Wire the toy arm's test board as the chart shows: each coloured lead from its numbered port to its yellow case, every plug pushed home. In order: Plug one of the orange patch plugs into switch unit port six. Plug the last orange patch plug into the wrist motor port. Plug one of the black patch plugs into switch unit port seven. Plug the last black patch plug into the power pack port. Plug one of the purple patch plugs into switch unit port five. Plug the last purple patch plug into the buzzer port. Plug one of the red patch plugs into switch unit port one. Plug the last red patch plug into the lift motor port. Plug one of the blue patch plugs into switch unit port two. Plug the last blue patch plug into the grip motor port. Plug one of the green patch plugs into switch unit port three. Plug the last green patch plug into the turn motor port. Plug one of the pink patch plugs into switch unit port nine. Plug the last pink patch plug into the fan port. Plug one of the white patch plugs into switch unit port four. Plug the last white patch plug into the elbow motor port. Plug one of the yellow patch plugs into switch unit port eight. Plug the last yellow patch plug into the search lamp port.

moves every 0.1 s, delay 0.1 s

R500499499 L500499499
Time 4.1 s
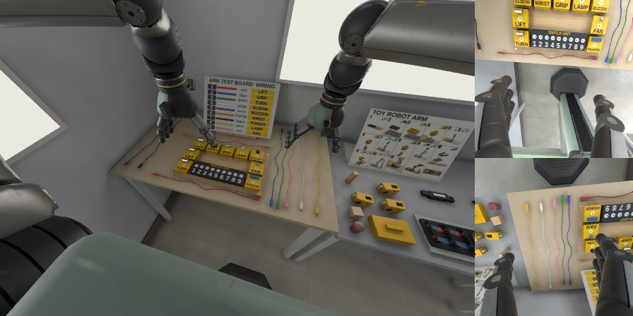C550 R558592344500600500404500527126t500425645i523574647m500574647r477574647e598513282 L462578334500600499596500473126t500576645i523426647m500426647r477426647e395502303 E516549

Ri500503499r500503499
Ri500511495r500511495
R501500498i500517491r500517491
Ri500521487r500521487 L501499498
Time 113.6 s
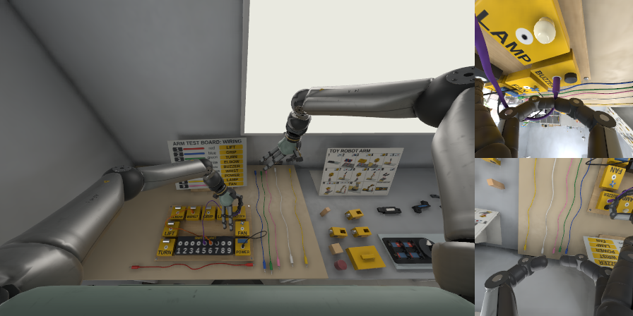C549 R550641365500600500403500474016t500482629i523603629m500516630r477603629e591536312 L500696330554578469547503588000t500509628i523397628m500495630r477396628e418596307 E500549

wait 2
L499503497t500503501i500501502m500494500r500501501
L499500498t500508501m500489500
L499499499t500511502i500501501m500485500
L499498499t500512502
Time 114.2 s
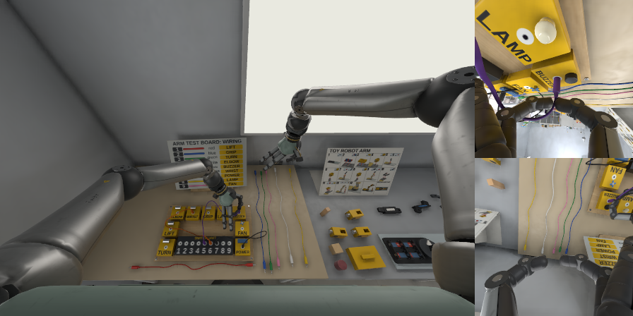C549 R550641365500600500403500474016t500482629i523603629m500516630r477603629e591535311 L500695329554578469547503588005t500512627i523397629m500489630r477397629e417595307 E500549

L500497498t500506501m500496500
L499493500501500501500t500501500i500496496
L497483512505500509500t500498500i500496496m500501501
L495471525510500518500m500501501
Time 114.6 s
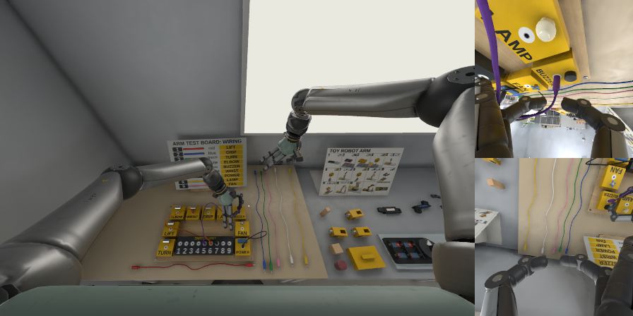C549 R550641365500600500403500474016t500482629i523603629m500516630r477603629e591535311 L499694330552580469546504588019t500520629i523401632m500482630r477397629e417595307 E500549

L497462535514500525500i500496496m500501501
L499459537515499527500i500496496
L496454526510498521500i500496496m500501500
L488454508503497513500
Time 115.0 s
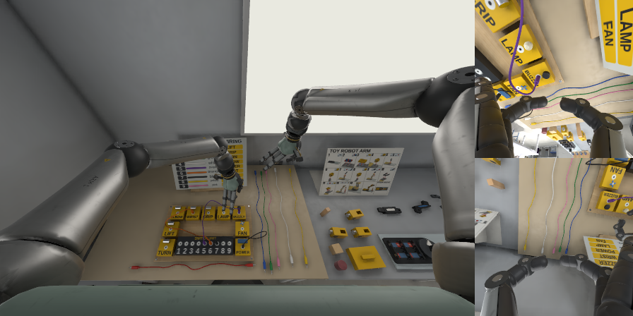C549 R550641365500600500403500474016t500482629i523603629m500516630r477603629e591535311 L498678345522597487545502589017t500518629i523401632m500483631r477397629e425580315 E500549

L472468488500495509500e485474504
L456486472498493508500i500496496e469482498
L449497464498492508500e463483494
L450501463498493508500e466486492
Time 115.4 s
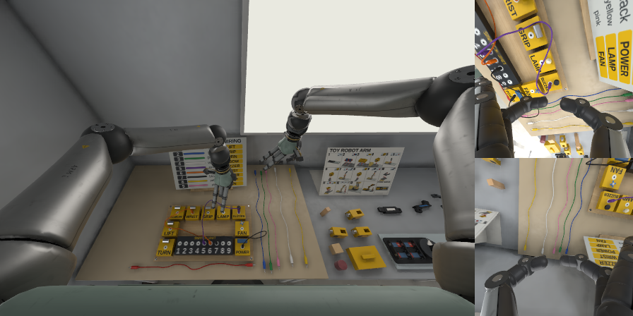C549 R550640365500600500403500474016t500482629i523603629m500516630r477603629e591535311 L484667339509599488536508593017t500518629i523402633m500484631r477397629e419568317 E500549

L450503463497493508500i500496496e467493490
L451503463497492508500e466498487
L452502464498493508500e472490489
L452502464498493508500i500496496e473487488
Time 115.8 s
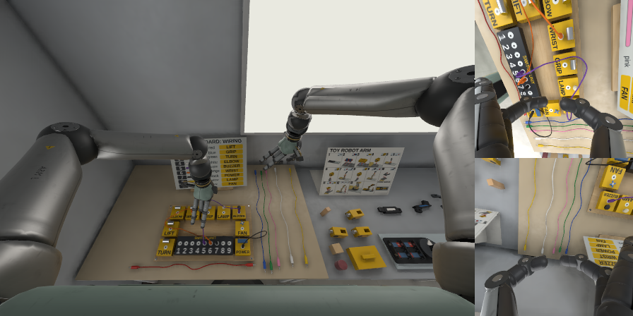C549 R550640365500600500403500474016t500482629i523603629m500516630r477603629e591535311 L462668323499599486524514596017t500518629i523402633m500484631r477397629e403564312 E500549

L450502463498493508500e473493486
L450503462499492509500
L451502464499492509500
L451502464499493508500i500496496
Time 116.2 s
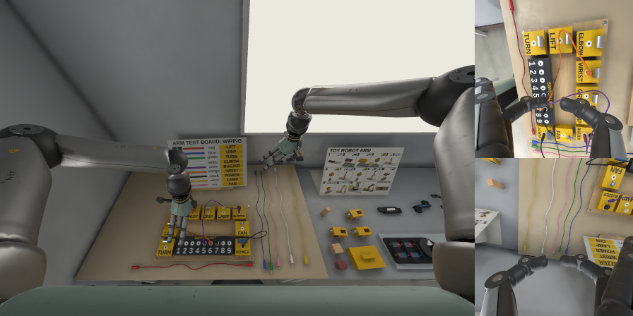C549 R550640365500600500403500474016t500482629i523603629m500516630r477603629e592535311 L441669308488598483511518598017t500518629i523402633m500484631r477397629e391560306 E500549

L451502464499493508500
L451503463500493509500
L451503463500493509500e476499476
L452502463500493509500i500496496
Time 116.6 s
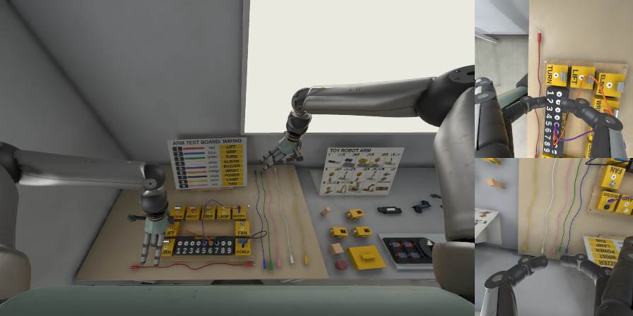C549 R550640365500600500403500474016t500482629i523603629m500516630r477603629e592535311 L420670292479596481498519598017t500518629i523402633m500484631r477397629e377561295 E500549

L452503464500493509500
L454508465501493509500
L458521469501493509500
L466535474501493509500i500496496
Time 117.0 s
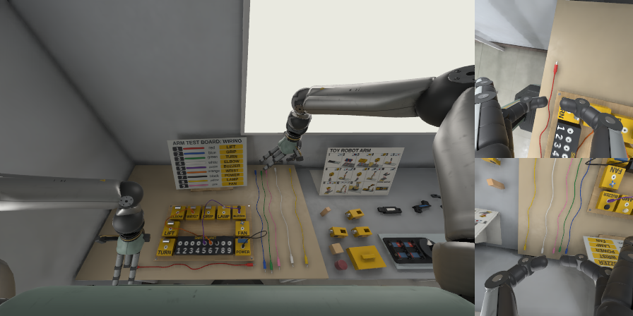C549 R550640365500600500403500474016t500482629i523603629m500516630r477603629e592535312 L399673277469593479485517597017t500518629i523403634m500484631r477397629e367561282 E500549

L480547484501494508500
L492554493501495507500
L499551499501496505500e520539512
L502540499501498503500i500496497e514532504
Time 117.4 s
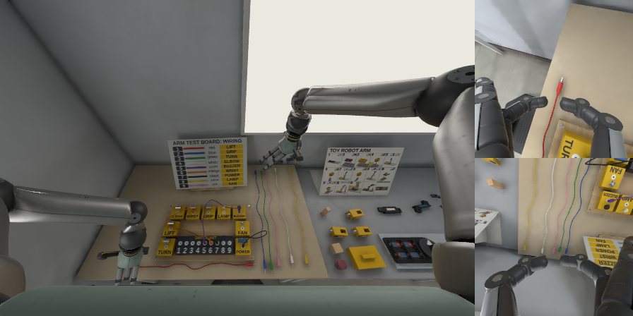C549 R550640366500600500403500474016t500482629i523603629m500516630r477603629e592535312 L391694272460589476475514596017t500518629i523403634m500484631r477397629e370573283 E500549

L501522498e507517501
hold
L501499499i500496496
hold
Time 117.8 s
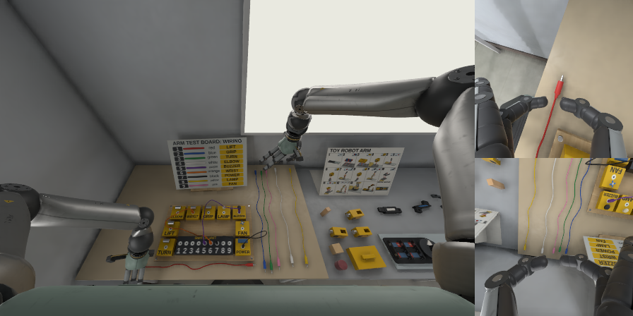C549 R550640365500600500403500474016t500482629i523603629m500516630r477603629e592535312 L391702271459588477474513596017t500518629i523401632m500484631r477397629e374582284 E500549

Li500496497
Li500498498
Li500496496
Li500498498
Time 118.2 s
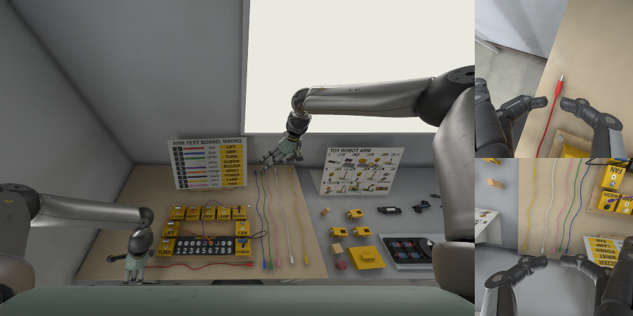C549 R550640365500600500403500474016t500482629i523603629m500516630r477603629e591535311 L391702271459588477474513596017t500518629i523399631m500484631r477397629e373582284 E500549

L501499499
hold
hold
L503508499500499500500e502508498
L504516499500498500500e504516496
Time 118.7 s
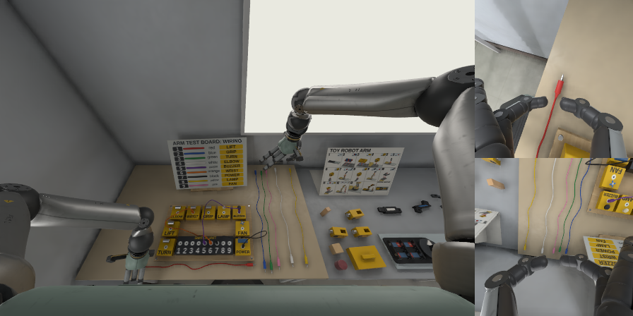C549 R550640365500600500403500474016t500482629i523603629m500516630r477603629e592535312 L391703272459588477474513596017t500518629i523397629m500484631r477397629e374582284 E500549

L503518498
L502516499
L501513499
L501510499
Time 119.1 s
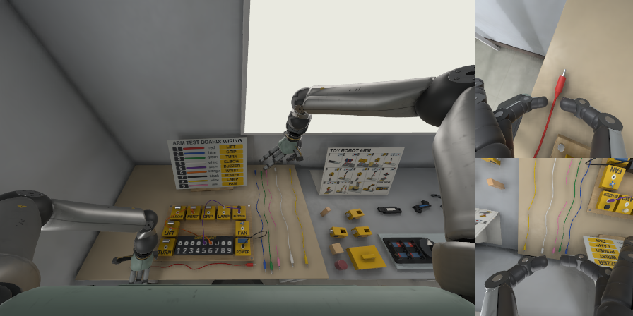C549 R550640365500600500403500474016t500482629i523603629m500516630r477603629e592535311 L392710271460588476472513595017t500518629i523397629m500484631r477397629e376588283 E500549

hold
L501503498
hold
Lt500502503
hold
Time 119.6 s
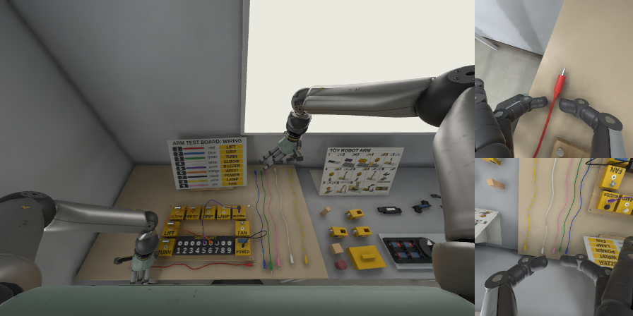C549 R550640365500600500403500474016t500482629i523603629m500516630r477603629e591535312 L392712272459588476472513595015t500516627i523397629m500484631r477397629e376589283 E500549

L501502498t500503504
Lt500502503m500502500
L500500497t500498502m500505499
L500499497t500497502m500505500
L500499497m500505500
L500500498t500497501m500505500
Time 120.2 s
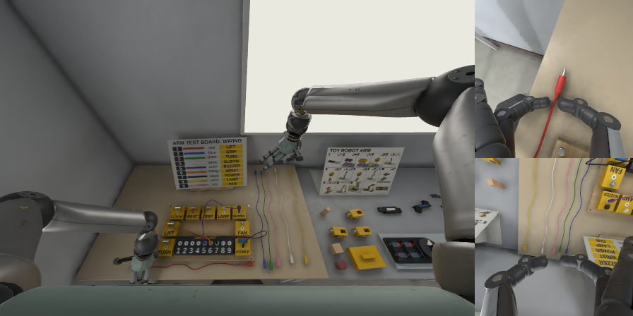C549 R550640365500600500403500474016t500482629i523603629m500516630r477603629e591535312 L392711271460588476472513595009t500514628i523397629m500488631r477397629e376589283 E500549

L500501498t500497501m500505500
Lt500497501m500505500
Lt500497501m500505500
L500499498t500497501m500505500
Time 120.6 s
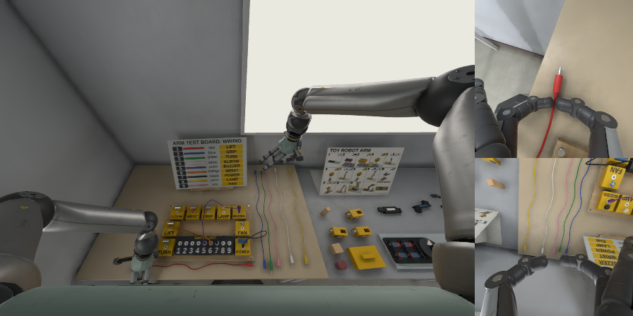C549 R550640365500600500403500474016t500482629i523603629m500516630r477603629e591535312 L392711271460588476472513595000t500511628i523397629m500493631r477397629e376589283 E500549

L500496498t500501500m500502499
L501491499t500494496i500503503m500511492r500503503
L503483500t500489492i500506505m500518486r500506505
L506475499t500492495i500506505m500513491r500506505
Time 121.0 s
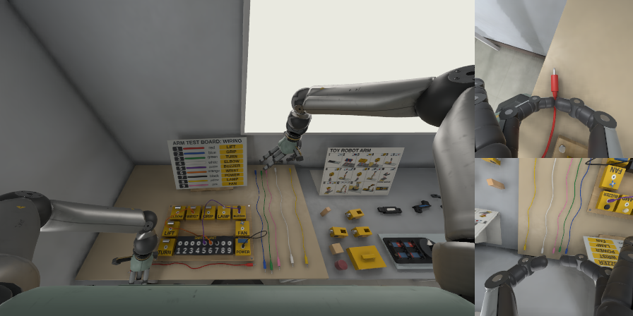C549 R550640365500600500403500474016t500482629i523603629m500516630r477603629e592535311 L392709271460588476472513595000t500510629i523398630m500495631r477398630e376588282 E500549

L510472499t500493496i500506505m500512492r500506505
L513473500t500492495i500506505m500513491r500506505
L511479499i500506505m500514491r500506505
L507485499t500491495i500507505m500515490r500505504
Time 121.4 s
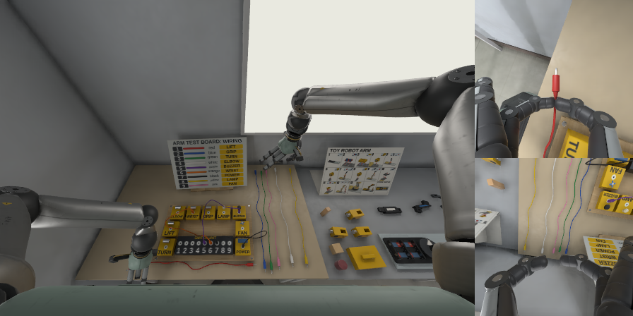C549 R550640365500600500403500474016t500482629i523603629m500516630r477603629e592535312 L397698271460588476472513595000t500510629i523405636m500495631r477406636e373583283 E500549

L503492499t500491494i500503502
Lt500493496i500502501m500512492r500502502
Li500503501
L501500499i500504502
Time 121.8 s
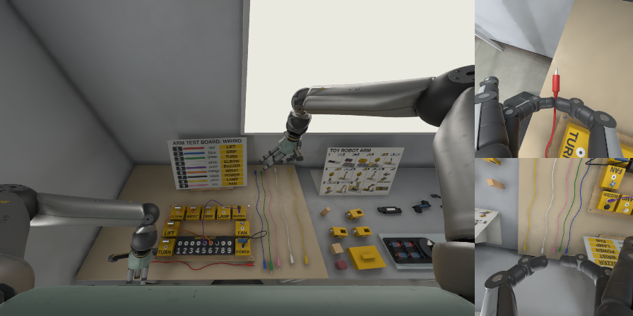C549 R550640365500600500403500474016t500482629i523603629m500516630r477603629e592535312 L398695271460588476472513595000t500510629i523410639m500495631r477410640e373582283 E500549

Li500493494r500495496
Li500486490r500491493
Li500486490r500490492
Li500490492r500489491
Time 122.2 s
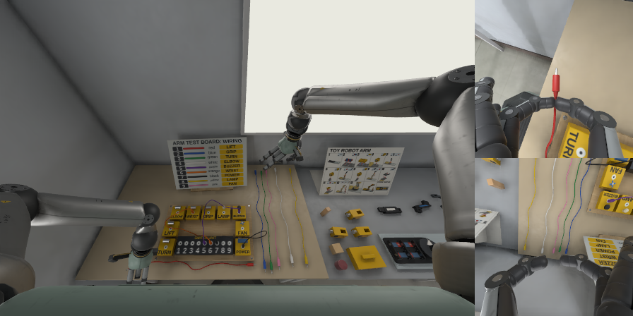C549 R550640365500600500403500474016t500482629i523603629m500516630r477603629e591535311 L398695271460588476472513595000t500510629i523403634m500495631r477405636e374582284 E500549

hold
Li500498498
Li500496496
hold
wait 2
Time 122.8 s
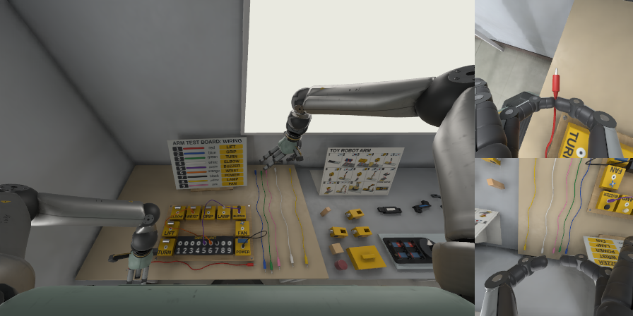C549 R550640365500600500403500474016t500482629i523603629m500516630r477603629e592535312 L398695271460588476472513595000t500510629i523397629m500495631r477396628e374582284 E500549

L488482498503498500500
L475465497507497500500
L466454496510497500500
L463451495512497500500
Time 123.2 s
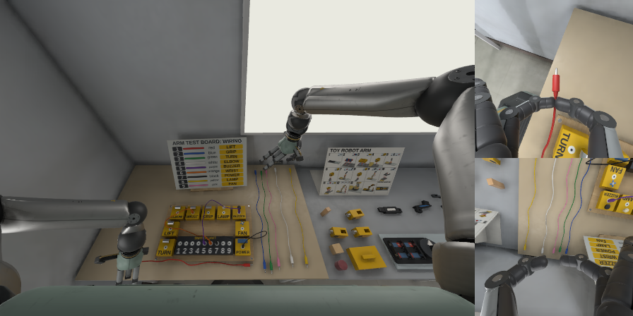C549 R550640365500600500403500474016t500482629i523603629m500516630r477603629e591535311 L391685270460590481470507595000t500510629i523397629m500495631r477396628e367576277 E500549

L463449495513496500500
L463449496513495500500
L464450496512496500500
L465451495512496499500e501470407
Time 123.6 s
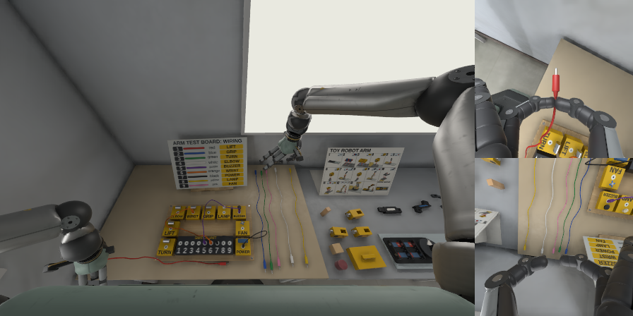C549 R550640365500600500403500474016t500482629i523603629m500516630r477603629e592535312 L375664270462592495464490593000t500510629i523397629m500495631r477396628e353560244 E500549

L464450495513495499500e511462414
L461448495513496500500e521463421
L460446496513496500500
L462447497513496498500
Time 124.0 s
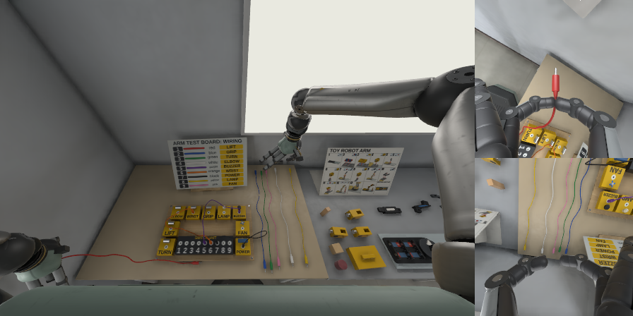C549 R550640366500600500403500474016t500482629i523603629m500516630r477603629e592535312 L359643269463592510458474587000t500510629i523397629m500495631r477396628e357545206 E500549

L462449498513496498500
L463451502514496498500e528501459
L470463519514496498500e509509487
L480480539513496497500
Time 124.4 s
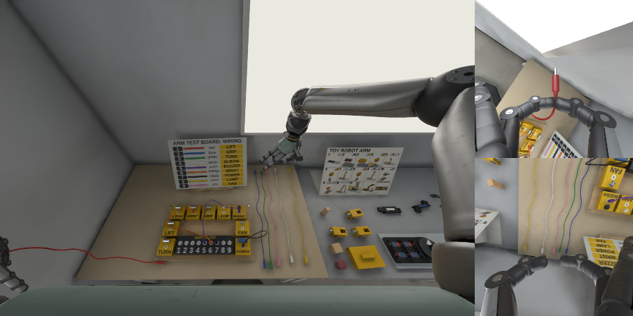C549 R550640366500600500403500474016t500482629i523603629m500516630r477603629e591535313 L342621271465590526451459577000t500510629i523397629m500495631r477396628e371541181 E500549

L493500554513496497500
L504516557513496497500
L510522558513496497500e478518535
L512523556513496497500e479518537
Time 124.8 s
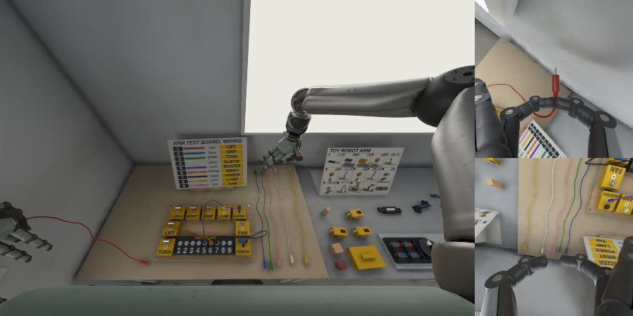C549 R550640366500600500403500474016t500482629i523603629m500516630r477603629e592535312 L340623294467585540445448565000t500510629i523397628m500495631r477396628e365546189 E500549

L513523555513496496500e482513539
L513524555513496496500e485512541
L513524557513496496500
L512523558514497496500
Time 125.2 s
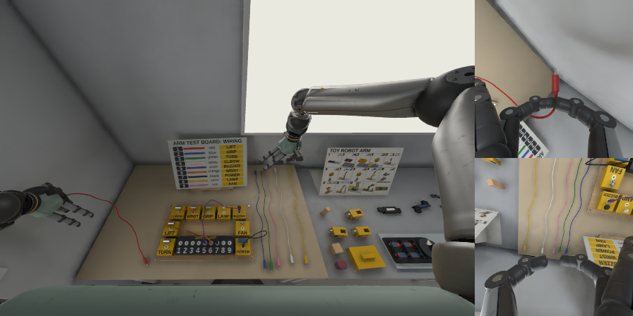C549 R550640366500600500403500474016t500482629i523603629m500516630r477603629e592536312 L344634319469578554438441551000t500510629i523397628m500495631r477396628e357552206 E500549

L512524556513497495500
L512524554512497495500
L511521549511498496500
L511518540508499497500
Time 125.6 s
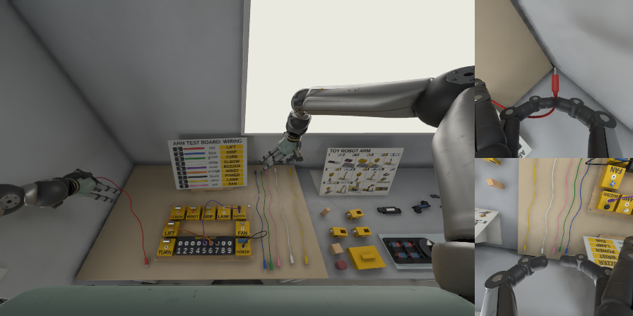C549 R550640366500600500403500474016t500482629i523603629m500516630r477603629e592535312 L349644344472570566431437537000t500510629i523396628m500495631r477396628e352555227 E500549

L521515516503500496500
L535514490498501495500
L546513474495502493500
L553514469493503491500
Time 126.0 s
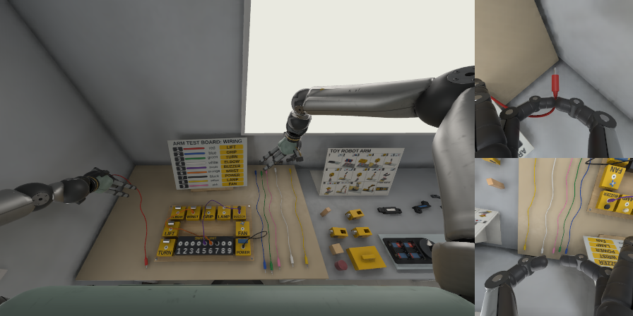C549 R551641365500600500403500474016t500482629i523603629m500516630r477603629e592535311 L360651347477570567427442536000t500510629i523396628m500495631r477396628e352557238 E500549

L555515469492503490500
L556517469492503489500
L555516470492503489500
L554516469492504489500
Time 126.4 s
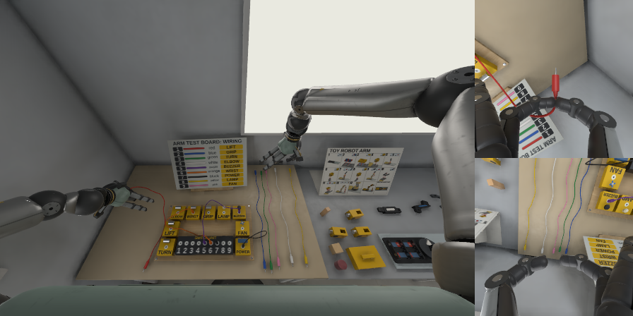C549 R550640366500600500403500474016t500482629i523603629m500516630r477603629e592535312 L383658335491580560421458545000t500510629i523396628m500495631r477396628e352558238 E500549

L555515468492504489500
L556515466492503489500
L555513465492503489500
L552511464492504489500
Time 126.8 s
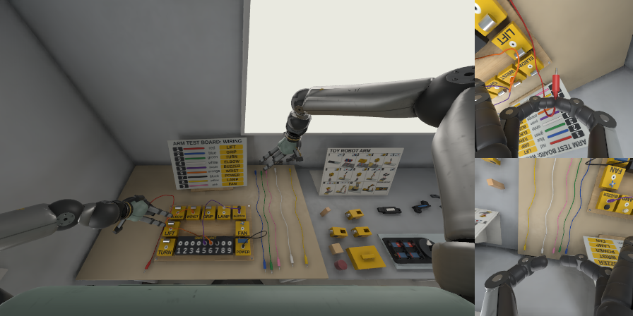C549 R550640366500600500403500474016t500482629i523603629m500516630r477603629e592535312 L407665321507586550418476552000t500510629i523396628m500495631r477396628e352559242 E500549

L551511462492504489500
L550512461493503489500e503508517
L543523465494503490500
L533536473494503491500
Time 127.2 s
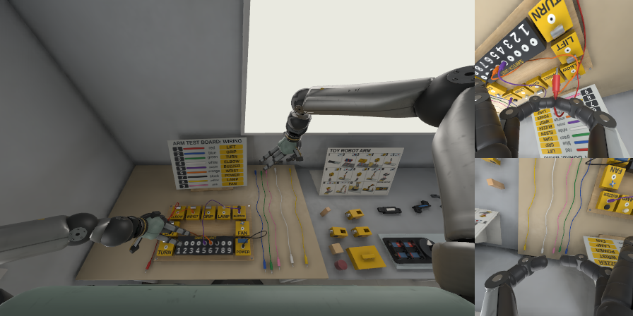C549 R550640366500600500403500474016t500482629i523603629m500516630r477603629e592535312 L429670305523589540419496558000t500510629i523396628m500495631r477396628e353562247 E500549

L520545482495502493500e511528524
L508545493e511528520
L501530498500501499500e508517514
L500510499
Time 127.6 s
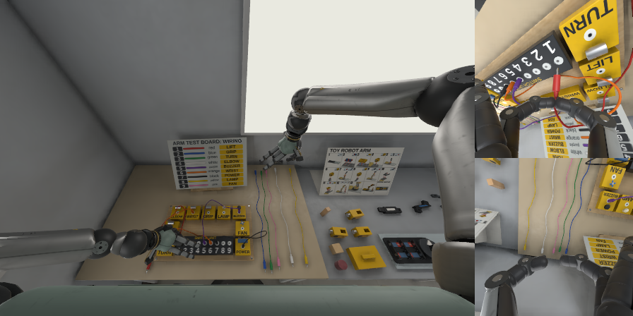C549 R550640366500600500403500474016t500482629i523603629m500516630r477603629e592535312 L436688299531589534420505560000t500510629i523396628m500495631r477396628e357572257 E500549

L500500499
hold
hold
hold
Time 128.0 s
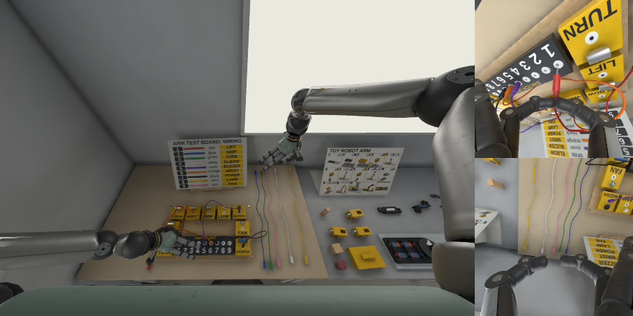C549 R550640366500600500403500474016t500482629i523603629m500516630r477603629e591535312 L436690299531589534420505560000t500510629i523396628m500495631r477396628e358574258 E500549

hold
hold
hold
hold
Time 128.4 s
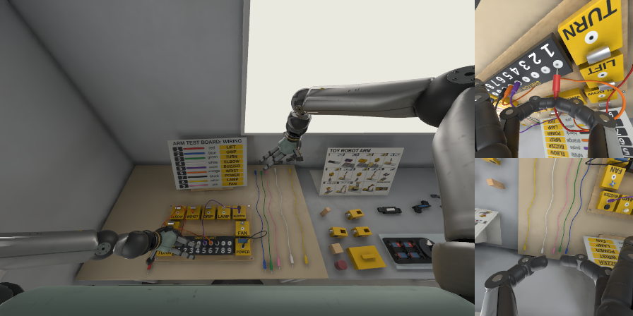C549 R550640365500600500403500474016t500482629i523603629m500516630r477603629e592535312 L436690299531589534420505560000t500510629i523396628m500495631r477396628e358574258 E500549

L500502498501500497500
L499504498502500495500
L499505500
L501505502
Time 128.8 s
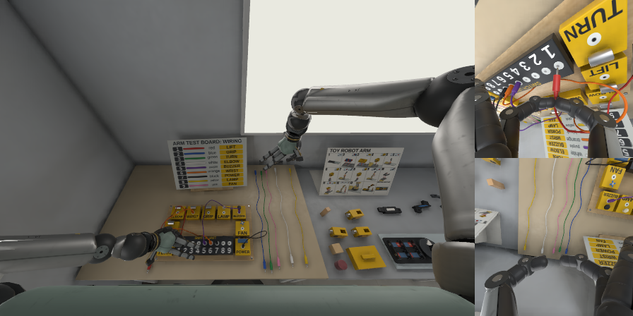C549 R550640366500600500403500474016t500482629i523603629m500516630r477603629e591535312 L436691299535587535420508560000t500510629i523396628m500495631r477396628e357574257 E500549

L504506504
L504506503
L502503500
L499500497
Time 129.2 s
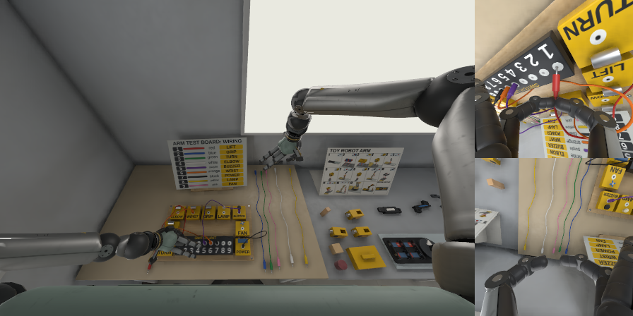C549 R550640366500600500403500474016t500482629i523603629m500516630r477603629e591535312 L437694300535587536420508560000t500510629i523396628m500495631r477396628e359576259 E500549

L497498493
L496497491
L496498490501500499500
L496500491
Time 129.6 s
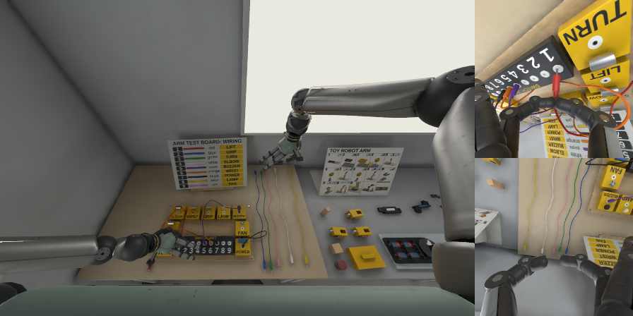C549 R550640365500600500403500474016t500482629i523603629m500516630r477603629e591535312 L435693298535586536420508560000t500510629i523396628m500495631r477396628e358575258 E500549

L497501494
L499501496i500499499
hold
L500501498
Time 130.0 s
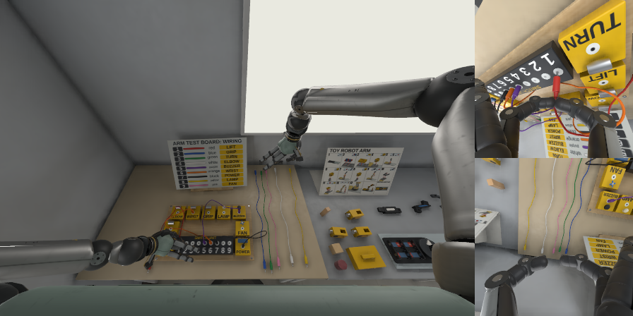C549 R550640366500600500403500474016t500482629i523603629m500516630r477603629e591535312 L434692297536586537420508560000t500510629i523396628m500495631r477396628e357574256 E500549

hold
hold
L499502495502500499500
L497503492504500498500
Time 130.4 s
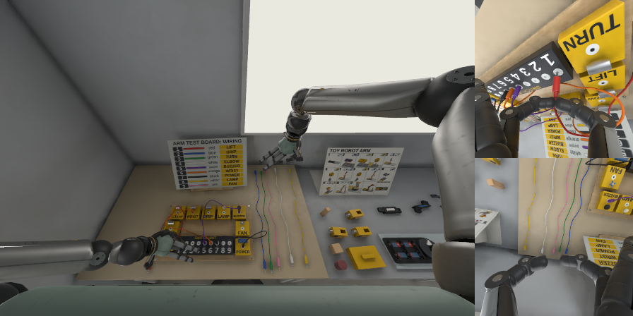C549 R550640366500600500403500474016t500482629i523603629m500516630r477603629e591535312 L434692297536586537420508560000t500510629i523396628m500495631r477396628e357574255 E500549

L496506491
L496508493
L499509497t500493496
L499510498
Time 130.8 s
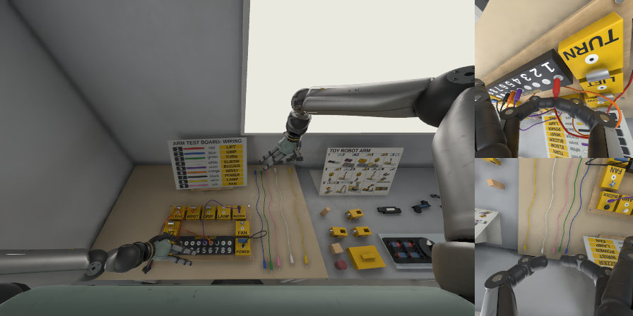C549 R550640366500600500403500474016t500482629i523603629m500516630r477603629e591535312 L433694294538584540421507560000t500510628i523396628m500495631r477396628e357575254 E500549

L499510499
L500509499
L500506499
L500506500
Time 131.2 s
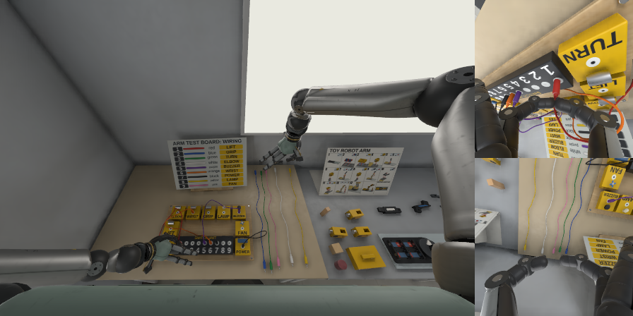C549 R550640366500600500403500474016t500482629i523603629m500516630r477603629e591535312 L433695294538584540421507560000t500510627i523396628m500495630r477396628e357576255 E500549

hold
hold
hold
L500502499t500504502i500501501m500493501r500501501
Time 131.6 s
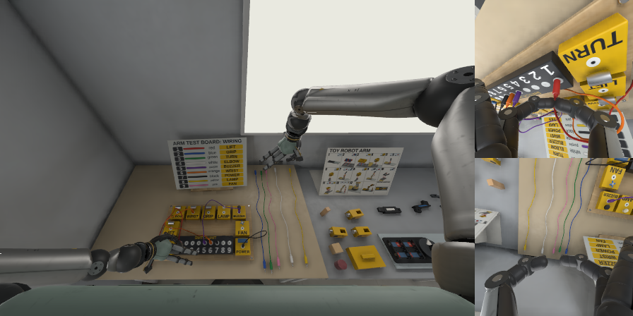C549 R550640366500600500403500474016t500482629i523603629m500516630r477603629e591536312 L433695295538584540421507560000t500510627i523396628m500494630r477396628e357577255 E500549

L500500499t500509502m500488501
L500499499t500514502m500483500
L501498499m500488500
L501497499t500506500m500495500
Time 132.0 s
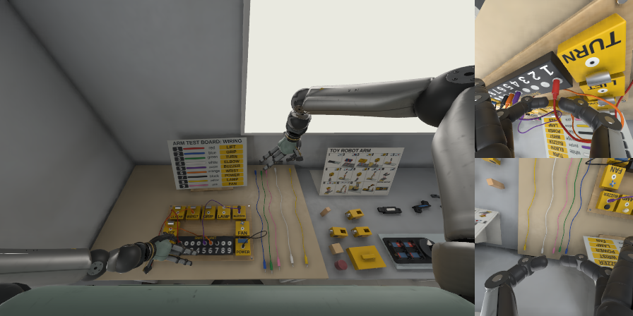C549 R550640366500600500403500474016t500482629i523603629m500516630r477603629e592535312 L433695294538584539421507560018t500518629i523397629m500482630r477397629e357576254 E500549

L499494498t500501500m500500501
L490483498499500500500
L480472497497499501500
L473471496489499505500m500501500
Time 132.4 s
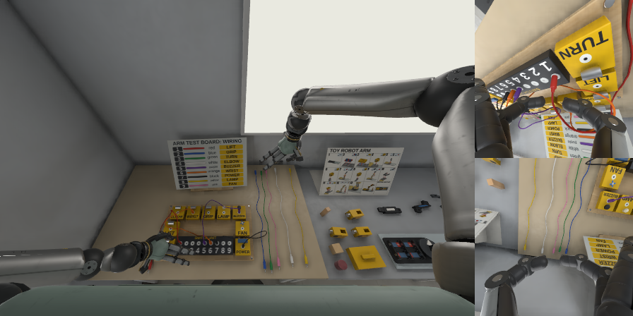C549 R550640365500600500403500474016t500482629i523603629m500516630r477603629e591535312 L430690294537584539420508560023t500521629i523397629m500480631r477397629e356573251 E500549

L471475494481498508500
L469482490476497511500
L468492482473497513500
L468502476471497514500
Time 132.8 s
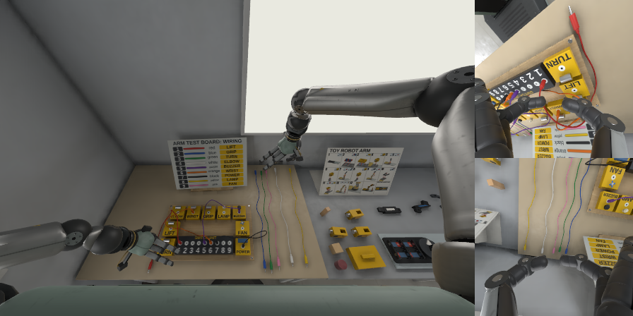C549 R550640366500600500403500474016t500482629i523603629m500516630r477603629e591535312 L417682290525596514417514555023t500521629i523397629m500481631r477397629e353563244 E500549

L470510473470496515500
L477520476471496516500
L484531483472497517500
L491538490476497515500e538535569
